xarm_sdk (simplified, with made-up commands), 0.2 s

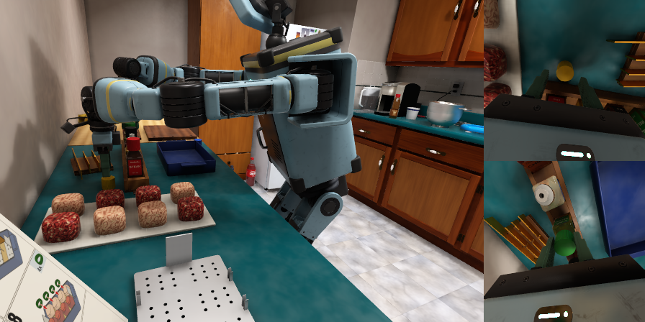R 587 -124 146, 1 -2 -100, -100 -9 -1, 36. L 610 117 65, 0 -1 -100, 23 -97 1, 58. Base. Camera 355 932 378, -18 -93 -32, -98 17 7
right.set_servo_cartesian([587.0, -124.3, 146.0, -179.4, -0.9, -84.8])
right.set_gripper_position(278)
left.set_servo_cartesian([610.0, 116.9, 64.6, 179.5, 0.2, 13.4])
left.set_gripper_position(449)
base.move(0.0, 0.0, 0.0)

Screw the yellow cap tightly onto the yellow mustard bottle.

right.set_servo_cartesian([588.0, -123.7, 145.1, -178.9, -1.2, -85.9])
right.set_gripper_position(233)
left.set_servo_cartesian([610.2, 117.0, 64.6, 179.5, 0.2, 13.4])
